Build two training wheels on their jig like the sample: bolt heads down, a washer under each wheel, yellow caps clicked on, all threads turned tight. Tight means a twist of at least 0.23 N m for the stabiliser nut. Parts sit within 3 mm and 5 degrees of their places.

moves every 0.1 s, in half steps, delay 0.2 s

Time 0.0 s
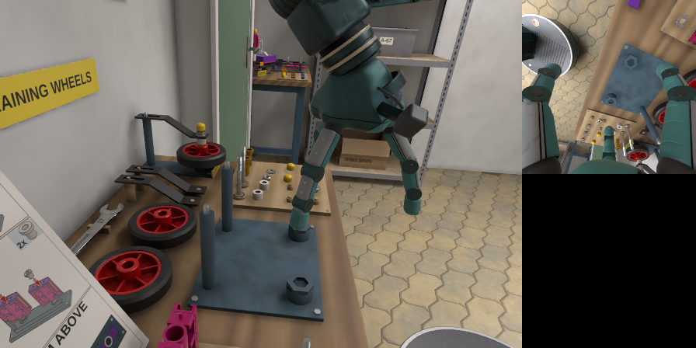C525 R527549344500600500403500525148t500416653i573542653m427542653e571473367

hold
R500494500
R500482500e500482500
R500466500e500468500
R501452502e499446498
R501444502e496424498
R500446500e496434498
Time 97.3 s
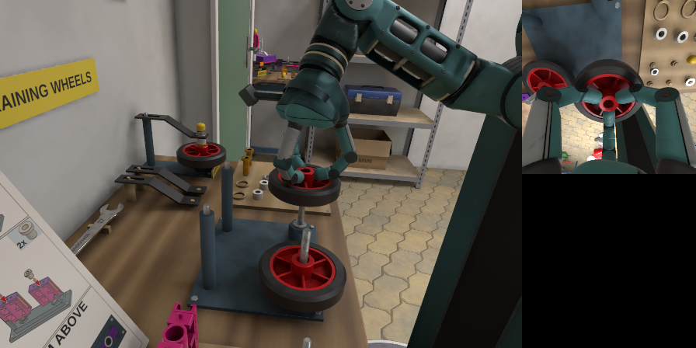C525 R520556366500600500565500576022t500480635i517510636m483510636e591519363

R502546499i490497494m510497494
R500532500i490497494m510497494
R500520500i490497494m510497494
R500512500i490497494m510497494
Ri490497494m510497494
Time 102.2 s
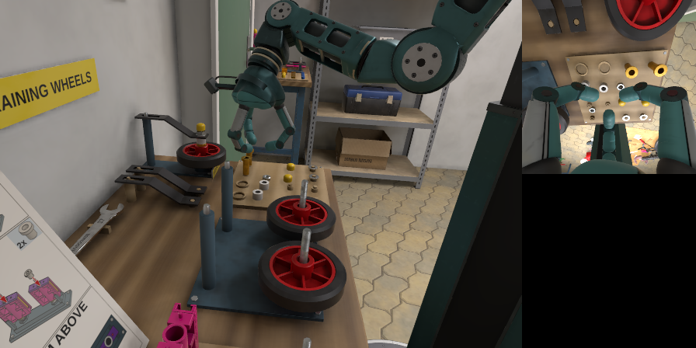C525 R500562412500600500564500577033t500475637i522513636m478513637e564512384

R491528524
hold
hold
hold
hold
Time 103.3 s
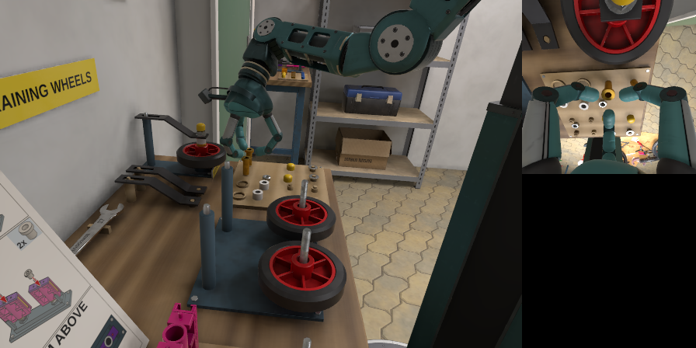C525 R496570421500600499564500577033t500475637i522512637m478512637e557507392

hold
R500500500
hold
Rt500503500i498499500m503498500
Rt500505500i496498500m505497500
hold
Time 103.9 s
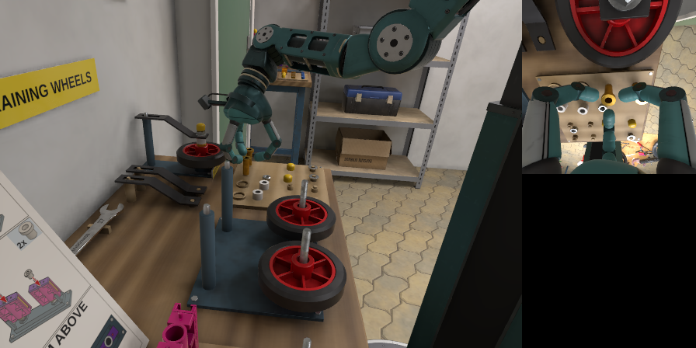C525 R496572421500600500564500577032t500475637i521512636m479512637e557507392

Rt500504500i496498500m505497500
Rt500504500i496498500m505497500
Ri496498500m505497500
Rt500504500i496498500m505497500
Rt500499500i498499500m500500499
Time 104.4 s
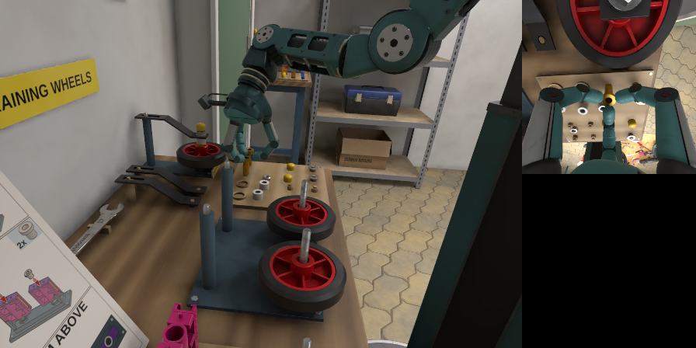C525 R496572421500600500564500577018t500482637i516509636m486508637e557507392

Rt500502498i496498497m505497496
Rt500502497i495497496
R500500500t500504498m506497497
R500488500i494497497
R500474497t500505498i493496496m507496496
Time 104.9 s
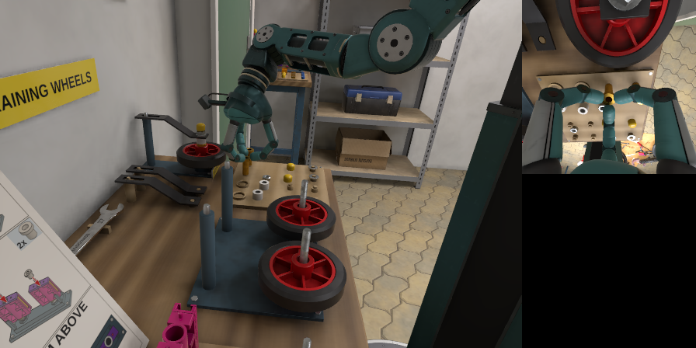C525 R496572421500600500564500577016t500482636i514508637m487508636e557507392

R503462482t500505497i493496495m508495495
R508460461t500506496i492495494m508495494
R516460436
R520464413
R522466401t500507495i490494493m510494493
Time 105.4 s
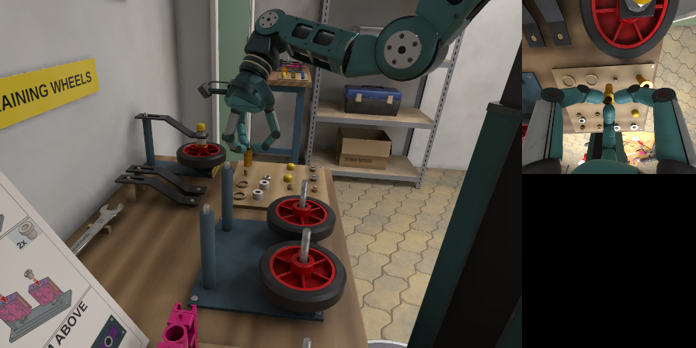C525 R497564416500600500564500577016t500483637i514508637m487507637e559509389

R524466400t500508495i489494492m511493492
R524466400500500500500t500509494i489493491
R521466399i488493491m512493491
R521466399
R521466399
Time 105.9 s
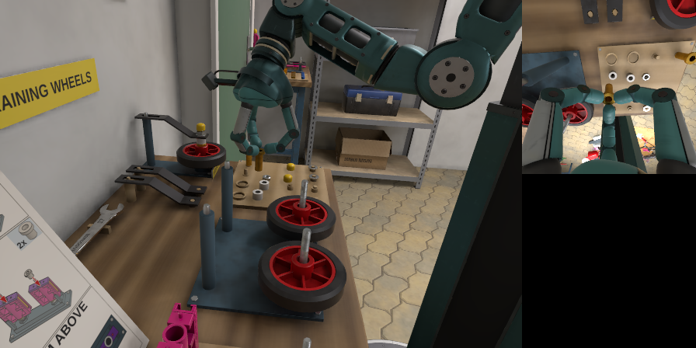C525 R503555390500600501564500577016t500483637i514508637m487507637e570516375

R524466400499502498500
R524466400
R524466400
R521466399t500508495i490494492m510494492
R521466399t500507495i491494493m509494493
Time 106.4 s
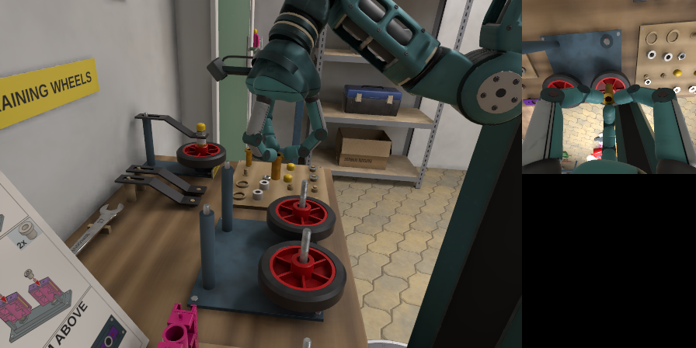C525 R509546364500600501564499577016t500483637i514508637m487507637e578518366

R522468401t500506496i491495494m509495494
R522472409t500507495i490494493m510494493
R516480422t500506496i491494494m508495494
R510502448i491494494m508495494
R506522476i491494493m508495494
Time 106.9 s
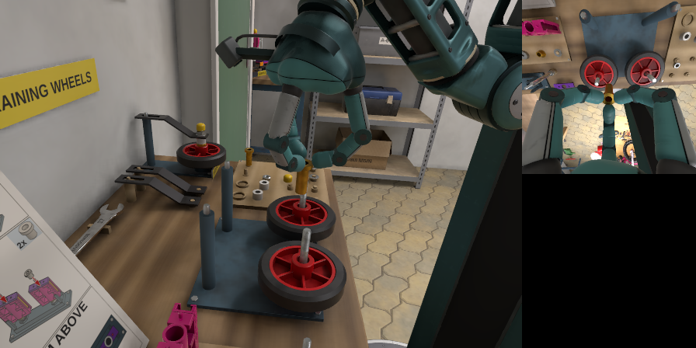C525 R515538339500600501564499577016t500483637i514508637m487507637e580518362

R503522495i491494493m508495494
Ri491494493m508494494
hold
hold
hold
